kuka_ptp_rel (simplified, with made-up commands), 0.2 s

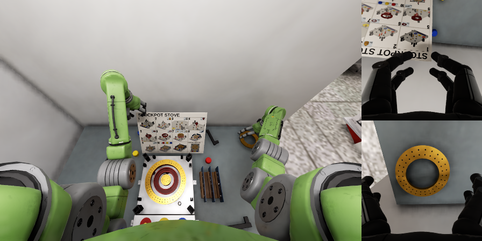R joints 35 25 33 27 148 102 23, 517 -505 60, 0 0 -100, 0 100 0, 126, tips 19 -93 134, 18 94 134, -18 93 135, -18 -93 135. L joints 5 -19 85 63 62 -150 -29, 524 231 319, 27 1 -96, -7 100 -1, 34, tips 19 25 146, 18 -25 147, -18 -25 147, -18 25 146. Torso joints 824. Base. Head 0 55. Camera 106 -1 840, 57 0 -82, 0 -100 0

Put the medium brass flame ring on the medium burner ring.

R: PTP_REL {A1 0.02, A2 2.40, A3 -5.13, A4 -0.96, A5 2.16, A6 -4.92, A7 2.14}
R: SET_thumb({thumb_x 0.0, thumb_y 1.4, thumb_z 1.3})
R: SET_index({index_x 0.0, index_y -2.3, index_z 1.9})
R: SET_middle({middle_x 0.0, middle_y -1.5, middle_z 1.1})
R: SET_ring({ring_x 0.0, ring_y 1.6, ring_z 1.6})
L: GRIP(34.3)
